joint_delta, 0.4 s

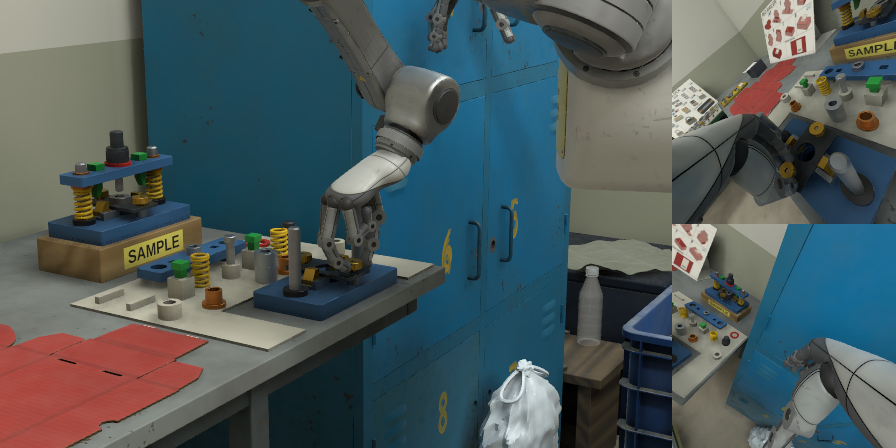R joints -30 74 69 131 -89 103 -140, 287 -456 312, -11 12 -99, 94 -31 -14, 104, tips 9 -10 133, 25 112 135, 7 113 135, -11 113 131. L joints 112 0 -110 98 -91 81 -17, 396 -85 53, -1 0 -100, -69 -72 1, 20, tips 15 -31 134, 26 -67 135, 7 -68 135, -11 -47 60. Torso joints 706. Camera 89 1317 466, 22 -94 -25, -97 -23 -1

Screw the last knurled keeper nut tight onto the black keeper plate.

L454500504402634558627508t499505500i500494500m500494500r500500501
